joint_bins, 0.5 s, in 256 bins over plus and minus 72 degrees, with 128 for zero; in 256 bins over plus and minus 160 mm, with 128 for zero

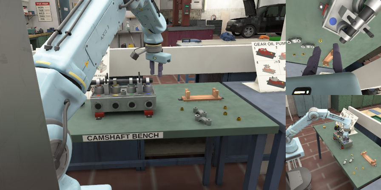R joints 27 46 7 67 -24 73 6, 657 -253 185, 9 0 -100, 73 68 7, 31. Torso joints 502. Base. Camera -208 -170 395, 94 -4 -34, -5 -100 -2

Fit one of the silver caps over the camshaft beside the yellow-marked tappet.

142 139 123 124 156 115 181 109 128 128 128 128
